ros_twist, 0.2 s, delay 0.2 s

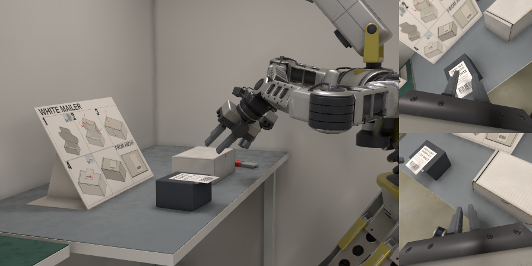R 396 -99 889, 50 27 -82, 48 -88 0, 14. L 485 117 920, 66 -29 -70, -75 -37 -55, 30. Base. Camera 465 1507 1143, 4 -99 -14, -100 -4 -1

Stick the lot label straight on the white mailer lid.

right_twist: {linear: {x: 0.000, y: 0.000, z: 0.000}, angular: {x: 0.00, y: 0.00, z: 0.00}}
right_gripper: {position: 0.014}
left_twist: {linear: {x: -0.012, y: 0.022, z: -0.011}, angular: {x: 0.11, y: -0.29, z: -0.10}}
left_gripper: {position: 0.030}
cmd_vel: {linear: {x: 0.000, y: 0.000}, angular: {z: 0.00}}
